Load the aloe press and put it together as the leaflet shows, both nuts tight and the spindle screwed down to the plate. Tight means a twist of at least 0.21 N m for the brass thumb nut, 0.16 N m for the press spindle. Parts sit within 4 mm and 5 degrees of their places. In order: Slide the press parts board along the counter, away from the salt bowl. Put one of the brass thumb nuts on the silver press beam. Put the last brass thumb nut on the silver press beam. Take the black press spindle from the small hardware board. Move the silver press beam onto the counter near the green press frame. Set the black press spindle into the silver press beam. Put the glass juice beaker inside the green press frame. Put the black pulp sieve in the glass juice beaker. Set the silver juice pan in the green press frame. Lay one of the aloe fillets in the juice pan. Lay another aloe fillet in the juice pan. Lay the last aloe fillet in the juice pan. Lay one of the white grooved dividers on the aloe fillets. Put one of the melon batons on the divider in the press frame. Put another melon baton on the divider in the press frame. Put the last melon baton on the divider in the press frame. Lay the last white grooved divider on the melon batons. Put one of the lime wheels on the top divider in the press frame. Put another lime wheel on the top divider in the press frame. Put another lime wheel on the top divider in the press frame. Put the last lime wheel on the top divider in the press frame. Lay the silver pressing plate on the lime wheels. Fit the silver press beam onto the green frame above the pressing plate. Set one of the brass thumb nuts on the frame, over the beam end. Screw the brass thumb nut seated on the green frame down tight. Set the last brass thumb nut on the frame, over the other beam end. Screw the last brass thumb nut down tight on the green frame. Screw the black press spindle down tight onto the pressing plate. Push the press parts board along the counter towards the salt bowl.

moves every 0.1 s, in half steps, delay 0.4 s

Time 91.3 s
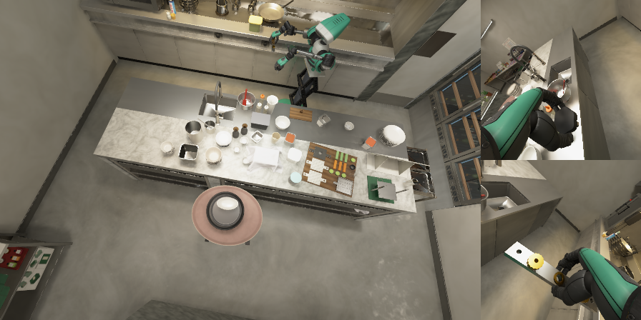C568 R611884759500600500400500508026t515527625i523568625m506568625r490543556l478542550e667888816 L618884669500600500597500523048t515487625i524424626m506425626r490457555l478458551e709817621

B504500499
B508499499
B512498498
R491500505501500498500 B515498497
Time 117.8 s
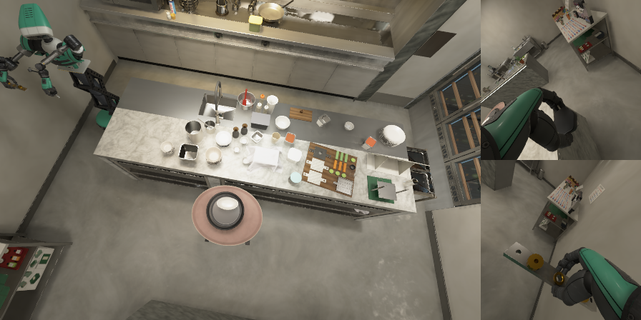C568 R007884578499600500469500405026t515527625i524568625m506568625r490543556l478542550e000888645 L096883563500600500501500600048t514487625i524424625m506425625r490457555l478458551e163817640

B544500500
B544500501
B545500500
B546500500
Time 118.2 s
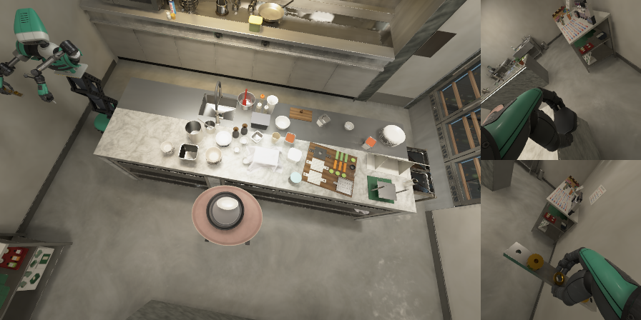C568 R005884562499600500469500405026t515527625i524568625m506568625r490543556l478542550e000888628 L094883547500600500501500600048t514487625i524424625m506425625r490457555l478458551e161817624

B547500500
B547500501
B547500500
B548500500
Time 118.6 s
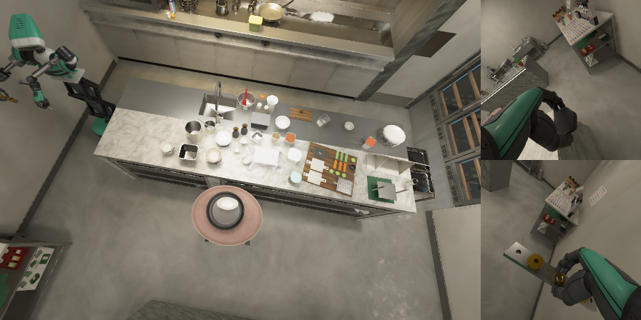C568 R002884544499600500469500405026t515527625i524568625m506568625r490543556l478542550e000888611 L091883530500600500501500600048t514487625i524424625m506425625r490457555l478458551e158817606

B548500500
B549500501
B548500500
B548500500
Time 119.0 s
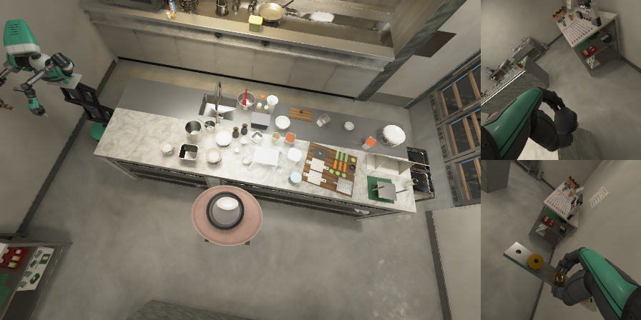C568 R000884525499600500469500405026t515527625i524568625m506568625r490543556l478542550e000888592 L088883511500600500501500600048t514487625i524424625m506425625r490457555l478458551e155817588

B548500500
B548500501
B548500500
B547500500
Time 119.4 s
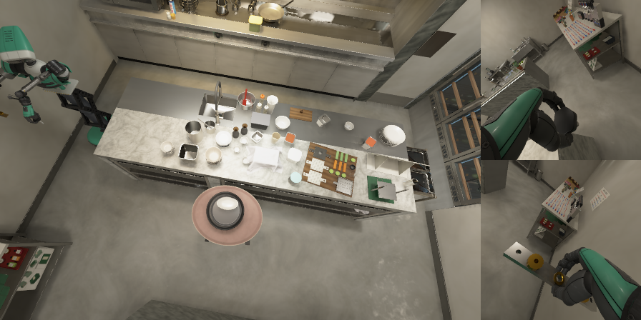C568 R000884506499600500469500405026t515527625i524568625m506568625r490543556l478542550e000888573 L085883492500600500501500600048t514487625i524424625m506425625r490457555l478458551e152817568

B547500500
B546500501
B546500500
B545500500
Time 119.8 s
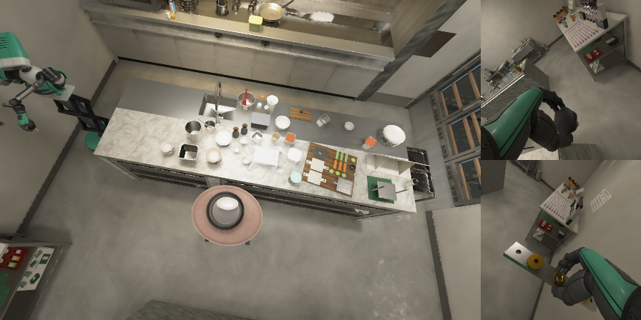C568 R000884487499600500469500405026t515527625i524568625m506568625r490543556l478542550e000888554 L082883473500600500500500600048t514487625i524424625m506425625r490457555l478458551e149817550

B545500500
Lt503477496i498512498m501510497 B544500501
B543500500
B541500500
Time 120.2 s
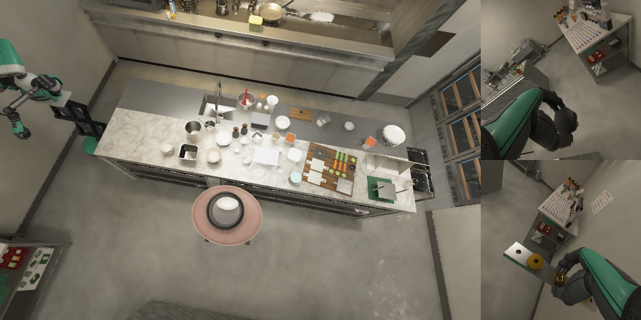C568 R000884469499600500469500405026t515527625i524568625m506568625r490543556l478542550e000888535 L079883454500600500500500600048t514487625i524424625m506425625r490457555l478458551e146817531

B541500500
B540500501
B538500500
B536500500
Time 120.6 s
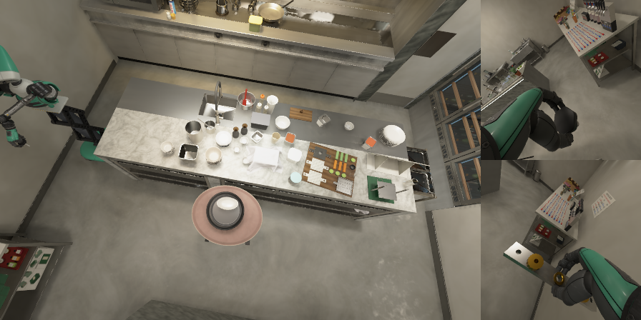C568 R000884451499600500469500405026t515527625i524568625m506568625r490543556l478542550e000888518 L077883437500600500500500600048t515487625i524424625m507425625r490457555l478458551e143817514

B536500500
B535500500
B533500500
B531500500
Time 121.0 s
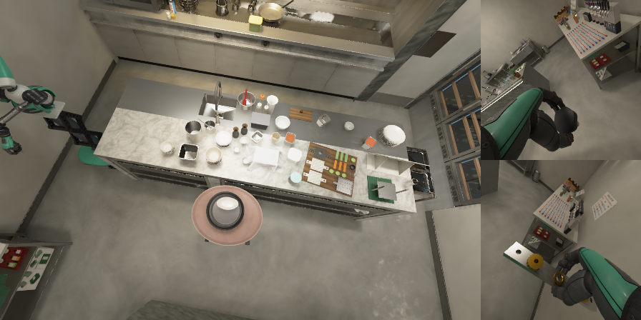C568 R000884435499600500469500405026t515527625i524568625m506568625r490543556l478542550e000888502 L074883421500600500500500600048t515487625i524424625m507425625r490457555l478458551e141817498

B530500500
B528500500
B526500501
B525500501
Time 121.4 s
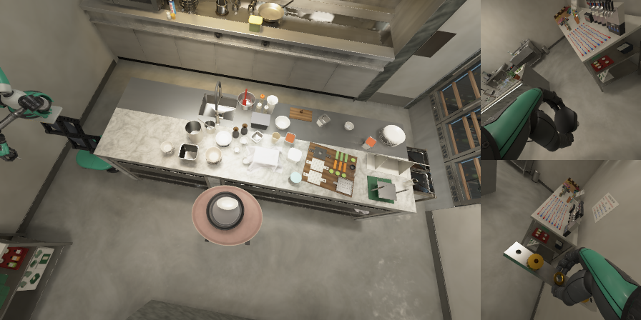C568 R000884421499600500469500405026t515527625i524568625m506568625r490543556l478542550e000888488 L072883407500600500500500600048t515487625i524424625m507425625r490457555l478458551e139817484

B523500500
Lt501477496 B521500500
B519500500
B518500500
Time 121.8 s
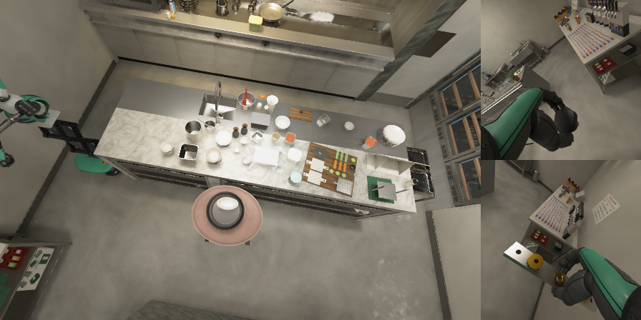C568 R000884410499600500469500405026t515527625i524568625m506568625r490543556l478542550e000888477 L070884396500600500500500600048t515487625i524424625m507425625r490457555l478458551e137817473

B516500500
B514500500
B512500500
B510500500
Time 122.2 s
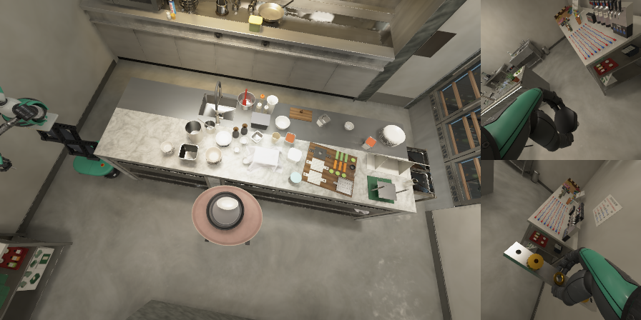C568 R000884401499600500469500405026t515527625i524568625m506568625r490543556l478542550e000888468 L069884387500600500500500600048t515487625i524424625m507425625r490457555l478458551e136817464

B508500500
B506500500
hold
B502500500
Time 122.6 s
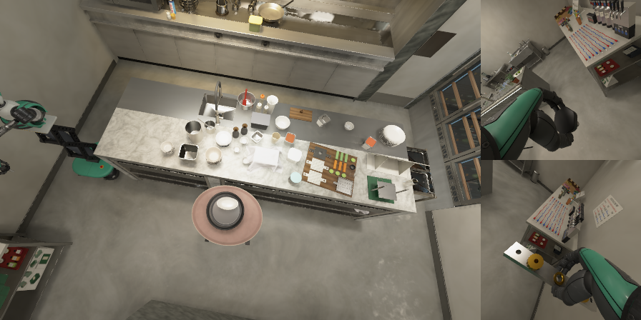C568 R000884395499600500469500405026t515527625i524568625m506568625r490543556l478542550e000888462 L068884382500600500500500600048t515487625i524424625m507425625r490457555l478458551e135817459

B502500501
B505500504
B508500508
B513499512
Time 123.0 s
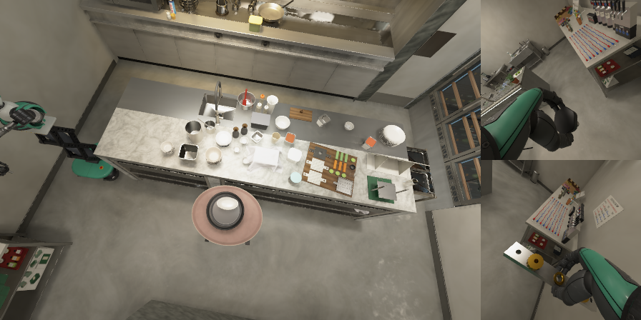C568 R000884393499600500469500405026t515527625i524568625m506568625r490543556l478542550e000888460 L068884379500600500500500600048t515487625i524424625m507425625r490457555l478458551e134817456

B517499516
B522498519
B525498522
B529498525
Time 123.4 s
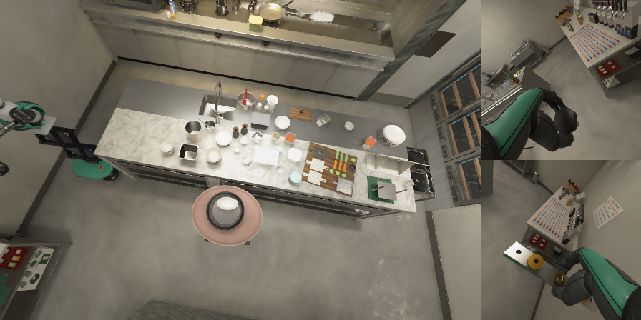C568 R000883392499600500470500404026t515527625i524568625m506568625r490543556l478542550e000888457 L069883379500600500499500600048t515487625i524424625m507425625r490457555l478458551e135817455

B532499529
B535498532
B537498534
B540498535
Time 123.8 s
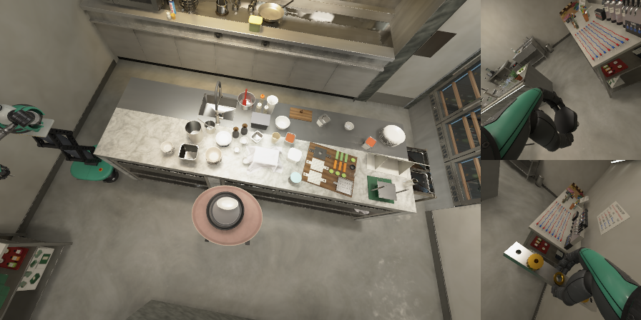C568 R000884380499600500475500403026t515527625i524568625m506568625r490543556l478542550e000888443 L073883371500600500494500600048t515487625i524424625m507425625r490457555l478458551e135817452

B542498537
B543498539
B544498540
B546498541
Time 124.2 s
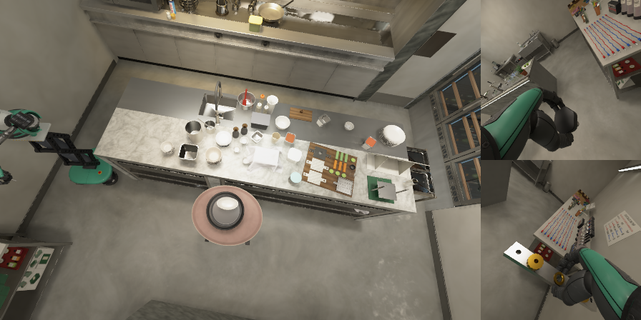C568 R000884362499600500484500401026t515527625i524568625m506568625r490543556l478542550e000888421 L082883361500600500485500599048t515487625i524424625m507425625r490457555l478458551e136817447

B546497541
B546498541
B545498541
B545498540
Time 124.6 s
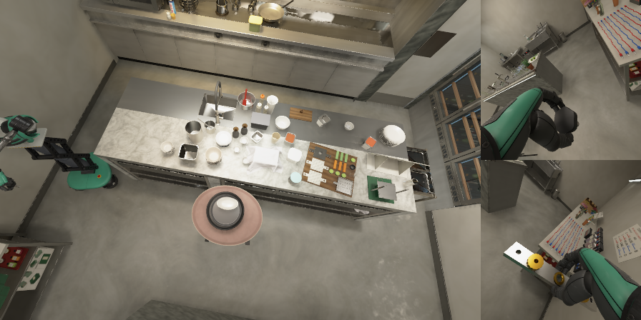C568 R003884340499600500494500400026t515527625i524568625m506568625r490543556l478542550e000888394 L093883349500600500475500597048t515487625i524424625m507425625r490457555l478458551e139817440

B543498539
B542498537
B539498536
B537498533
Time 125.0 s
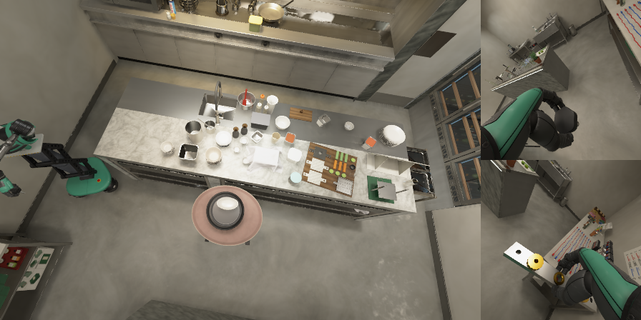C568 R019884319499600500506500400026t515527625i524568625m506568625r490543556l478542550e000888365 L107883338500600500464500593048t515487625i524424625m507425625r490457555l478458551e142817434

B534498531
B532498528
B528498525
B525499522
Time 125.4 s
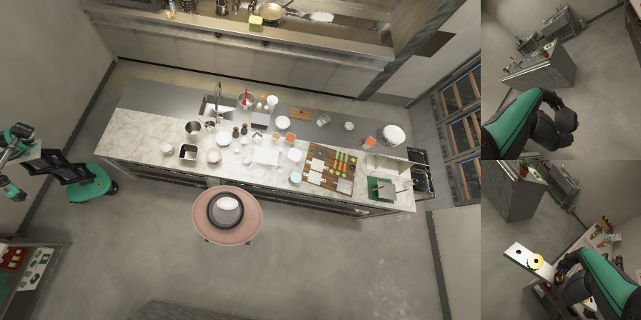C568 R033884303499600500515500401026t515527625i524568625m506568625r490543556l478542550e000888340 L119883330500600500456500590048t515487625i524424625m507425625r490457555l478458551e145817428

B521499519
B517499515
Lt500477496i499511498m499511497 B512499511
B508499507
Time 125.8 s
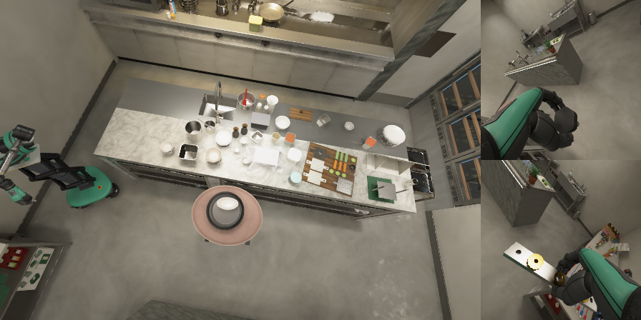C568 R048884289499600500523500403026t515527625i524568625m506568625r490543556l478542550e000888322 L131884324500600500448500585048t515487625i524424625m507425625r490457555l478458551e148817424

B504499504
B503500502
B504500504
B509500508
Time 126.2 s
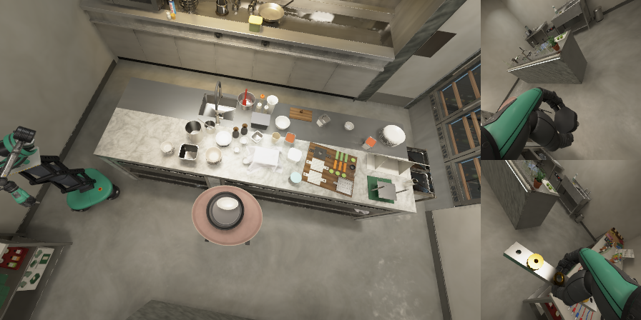C568 R058884281499600500529500404026t515527625i524568625m506568625r490543556l478542550e000888312 L139884320500600500444500583048t515487625i524424625m506425625r490457555l478458551e150817422

B513500513
B517501517
B521501520
B525501523
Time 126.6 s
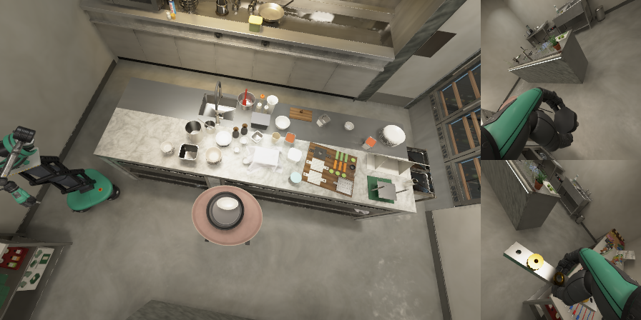C568 R059884281499600500529500404026t515527625i524568625m506568625r490543556l478542550e000888310 L140883320500600500443500582048t514487624i524424625m506425625r490457555l478458551e151817421

B529501527
B531501531
B535501533
B537501535
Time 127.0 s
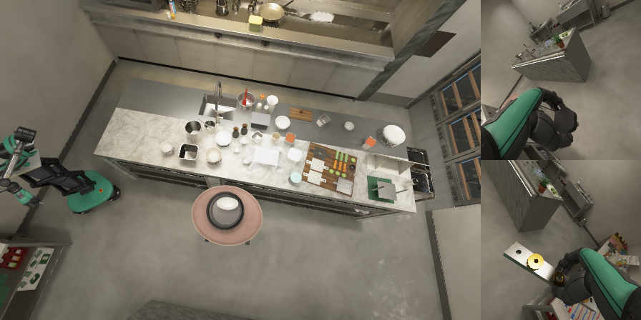C568 R068884275499600500534500406026t515527625i524568625m506568625r490543556l478542550e000888301 L147883319500600500439500579048t514487624i524424625m506425625r490457555l478458551e153817420

B540501538
B542502540
Lt502477496 B544502542
B544502542
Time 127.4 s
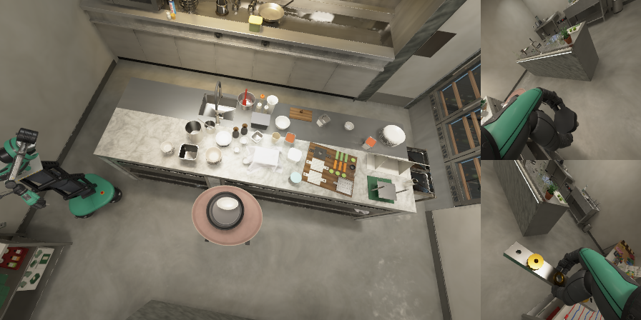C568 R084884267499600500541500409026t515527625i524568625m506568625r490543556l478542550e007888286 L159883316500600500433500574048t514487624i524424625m506425625r490457555l478458551e157817418

B545502543
Rt503534486 B545503543
B546502544
B545502543
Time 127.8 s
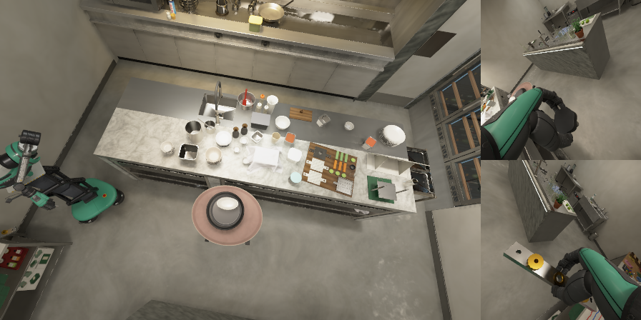C568 R107884257499600500551500414026t515527625i524568625m506568625r490543556l478542550e029888268 L177883314500600500425500566048t514487624i524424625m506425625r490457555l478458551e164817415

B544502542
B542502541
B541502539
B539502537
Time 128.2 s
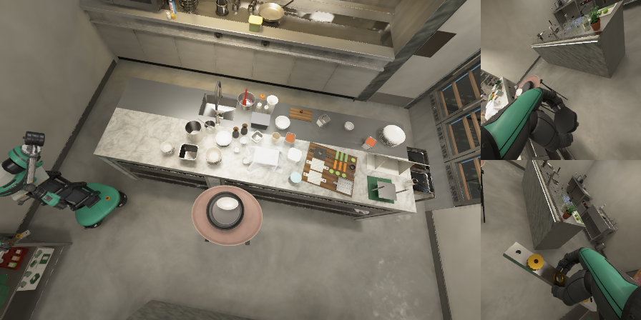C568 R134884249499600500561500421026t514527625i524568625m506568625r490543556l478542550e055888251 L196883315500600500418500557048t514487624i524424625m506425625r490457555l478458551e171817413

B537502535
B534501533
B531501529
B527501526
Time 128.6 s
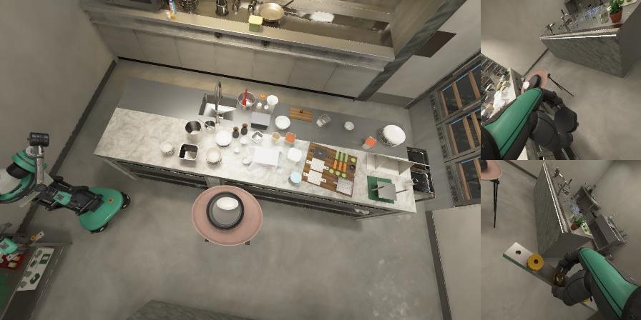C568 R160884245499600500570500428026t514527625i524568625m506568625r490543556l478542550e081888238 L214884317500600500412500547048t514487624i524424625m506425625r490457555l478458551e177817412

B524500523
Lt503477496 B520500519
B516500515
B511501511
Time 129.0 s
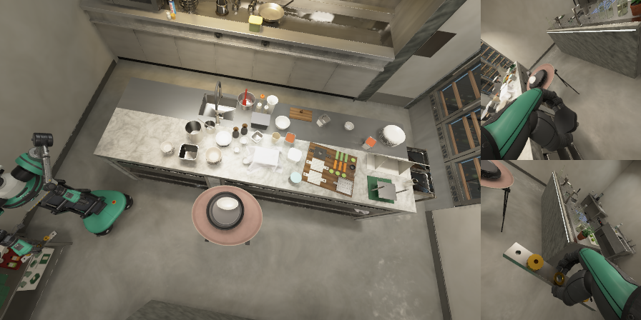C568 R182884244499600500576500435026t514527625i524568625m506568625r490543556l478542550e103888230 L229884321500600500408500539048t514487624i524424625m506425625r490457555l478458551e183817412

B507500507
hold
hold
hold
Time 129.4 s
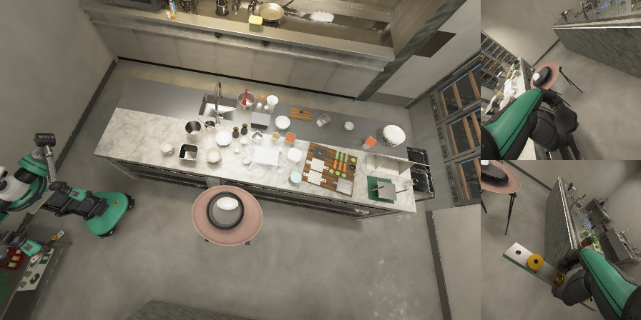C568 R194884244499600500580500439026t514527625i524568625m506568625r490543556l478542550e117888225 L237884324500600500406500533048t515487625i524424625m506425625r490457555l478458551e187817412

hold
hold
hold
hold
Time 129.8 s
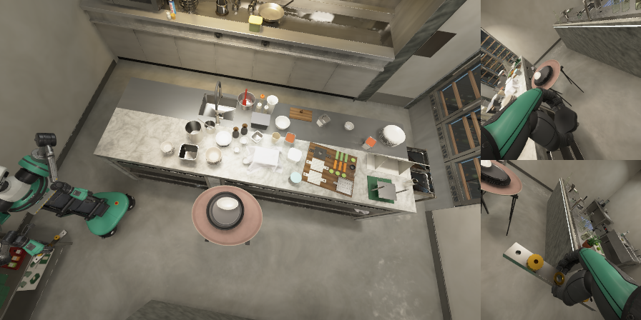C568 R197884245499600500580500440026t514527625i524568625m506568625r490543556l478542550e120888225 L239884325500600500405500532048t515487625i524424625m506425625r490457555l478458551e187817412

Rt505534486e485476487
Re474452478
Re464438473
Re464438477
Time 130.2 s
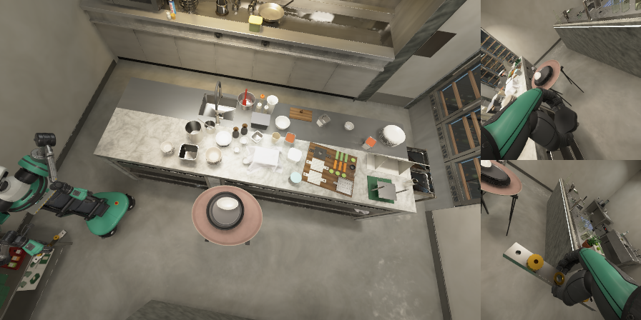C568 R197884245500600500580500440026t514527625i524568625m506568625r490543556l478542550e120888225 L239883325500600500405500532048t515487625i524424625m506425625r490457555l478458551e187817412

Re468438483
Re469440486 Le500500498
Re471442490 Le500500498
R498496500e473446494
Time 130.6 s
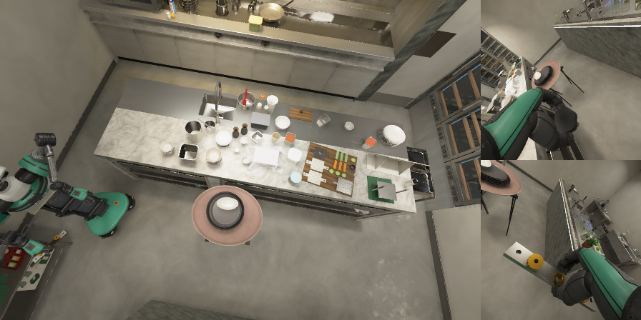C568 R197884245499600499580500440026t515527625i524568625m506568625r490543556l478542550e115881221 L239883325500600500405500532048t515487625i524424625m506425625r490457555l478458551e187817412

Re482458497 Lt501477496
hold
hold
hold
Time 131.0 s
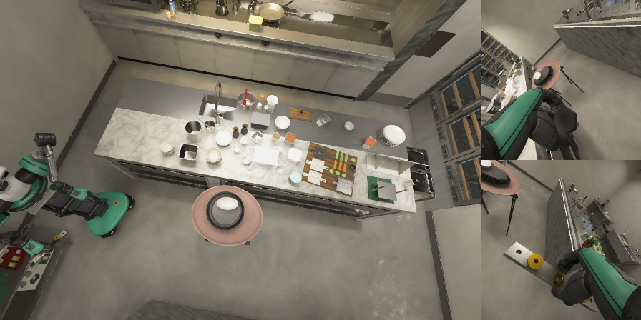C568 R197884245499600499580500441026t515527625i524568625m506568625r490543556l478542550e109869218 L239883325500600500405500532048t515487625i524424625m506425625r490457555l478458551e187817412

hold
hold
hold
B502500500
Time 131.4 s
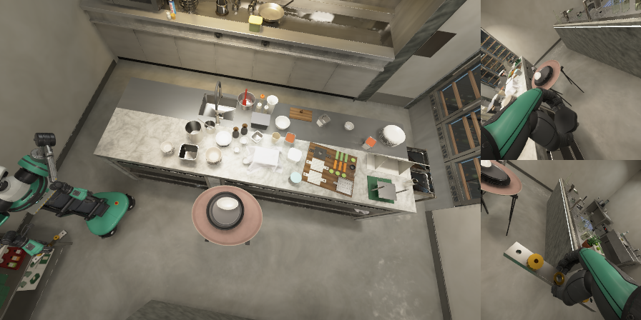C568 R197884245500600499580500441026t515527625i524568625m506568625r490543556l478542550e107863218 L238883325500600500405500532048t515487625i524424625m506425625r490457555l478458551e187817412

B506499499
B510499498
B513499497
B516499496
B520498495
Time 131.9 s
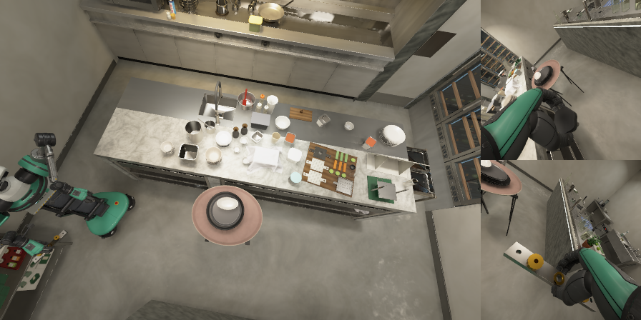C568 R197884245500600499580500441026t515527625i524568625m506568625r490543556l478542550e107863218 L239883325500600500405500532048t515487625i524424625m506425625r490457555l478458551e187817412

B524497494
B527497493
B530497493
B533497492
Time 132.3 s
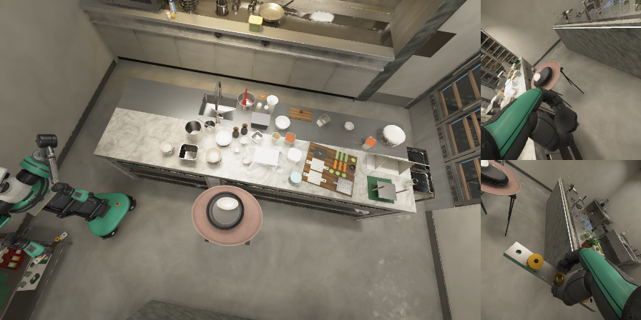C568 R199884242500600499580500440026t515527625i524568625m506568625r490543556l478542550e110863215 L242883322500600500406500533048t515487625i524424625m506425625r490457555l478458551e192817409

B535496492
Lt500477496 B537496491
B540496490
B542496489
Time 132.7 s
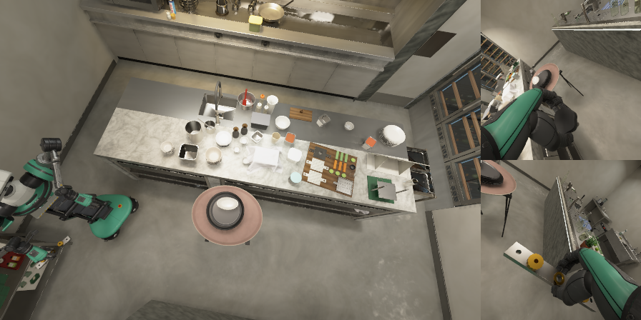C568 R207884234500600499579500438026t515527625i524568625m506568625r490543556l478542550e117863210 L251883313500600500406500535048t515487625i524424625m506425625r490457555l478458551e202817402

B543496490
B544496490
B546495489
B547495488
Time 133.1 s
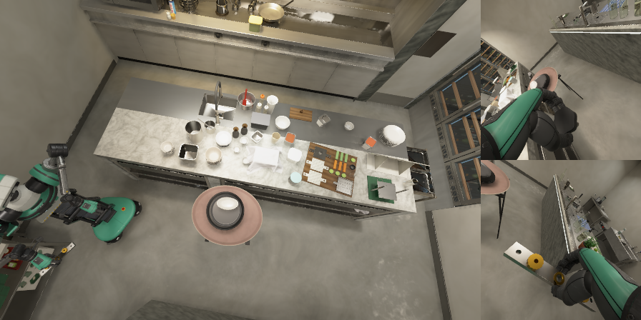C568 R217884224500600499577500437026t515527625i524568625m506568625r490543556l478542550e126863201 L263883301500600500407500537048t514487624i524424625m506425625r490457555l478458551e216817391

B547495489
B547495489
B546495489
B546495489
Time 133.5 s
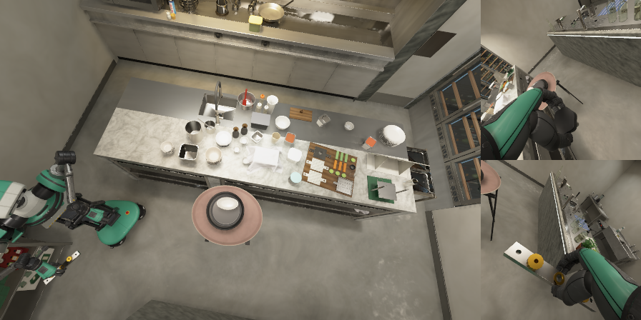C568 R228884211500600499575500434026t515527625i524568625m506568625r490543556l478542550e137863191 L276883287500600500408500540048t514487624i524424625m506425625r490457555l478458551e232817378

B545496489
B544495489
B542496490
B541496491
